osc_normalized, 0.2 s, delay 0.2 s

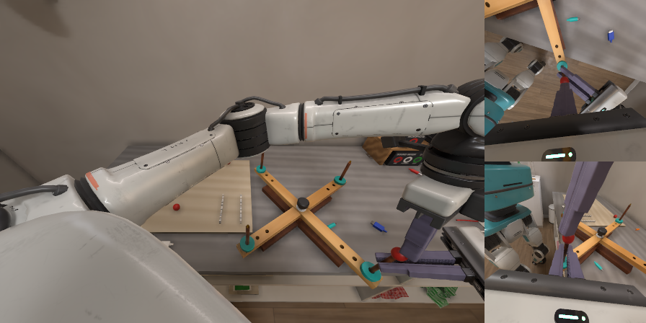R 423 -129 133, -33 81 -48, 93 37 -1, 9. L 423 -137 206, -12 -23 -97, 88 -47 0, 0. Base. Head 36 40. Camera 139 49 529, 62 44 -64, 58 -81 0

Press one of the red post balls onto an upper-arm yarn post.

[-0.001, -0.005, -0.006, 0.000, 0.000, 0.000, 1.00, -0.003, 0.000, 0.007, -0.006, -0.004, -0.001, 0.42, 0.000, 0.000, 0.000, 0.000, 0.000]
